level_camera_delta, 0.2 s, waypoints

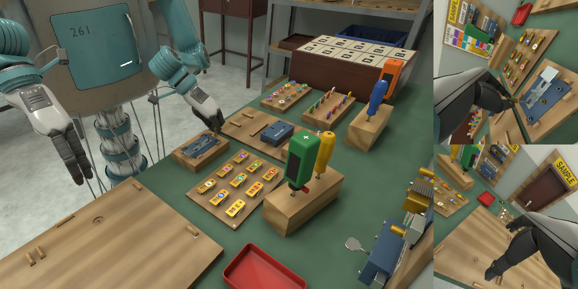R -275 312 372, 0 100 0, 67 0 -75, 96, tips 15 -12 123, 21 106 124, 4 106 125. L -19 437 637, 26 94 23, -75 4 66, 0, tips 15 -37 125, 16 -58 126, 6 -44 65. Base. Camera 1317, -2 61 79, 100 3 0

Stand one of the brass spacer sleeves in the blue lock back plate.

R500500500 L500503500500500500500t501491497i502509497m500500500 B500500500
